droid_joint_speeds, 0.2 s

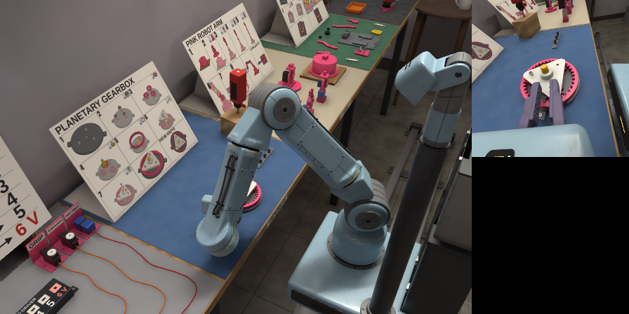R joints -24 35 37 121 -111 142 -67, 369 157 58, 26 -94 -24, -96 -27 1, 15. Torso joints 325. Base. Camera -79 922 900, 40 -67 -62, -87 -50 -1

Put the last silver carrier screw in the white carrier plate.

[-0.34, 0.04, -0.27, -0.47, -0.10, 0.06, -0.43, 0.80, 0.000, 0.000, 0.000, 0.00]
